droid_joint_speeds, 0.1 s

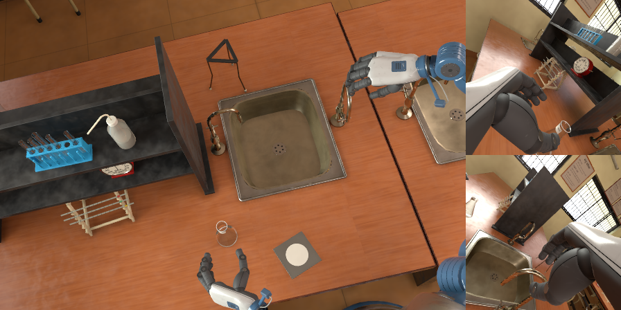R joints 108 103 -77 107 112 -62 -26, 564 -631 355, 41 6 -91, 80 46 38, 55, tips 21 28 177, 30 105 178, 6 104 178, -18 106 173, -39 108 155. L joints 65 43 -75 137 3 -84 153, 693 29 184, 62 -69 -37, -74 -67 -1, 80, tips 21 -16 177, 30 -117 178, 6 -117 178, -18 -118 173, -39 -121 155. Torso joints 185. Camera 358 169 1611, 32 -29 -90, -83 -55 -12

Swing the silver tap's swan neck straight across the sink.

[-0.02, -0.13, 0.05, 0.00, -0.09, -0.13, -0.26, 0.60, 0.000, 0.000, 0.000, 0.000, 0.000, 0.000, 0.000, 0.000, 0.000, 0.000, 0.000, 0.000, 0.000, 0.000, 0.000, -0.06, -0.07, -0.03, -0.09, -0.09, 0.04, 0.01, 0.41, 0.000, 0.000, 0.000, 0.000, 0.000, 0.000, 0.000, 0.000, 0.000, 0.000, 0.000, 0.000, 0.000, 0.000, 0.000, 0.000]
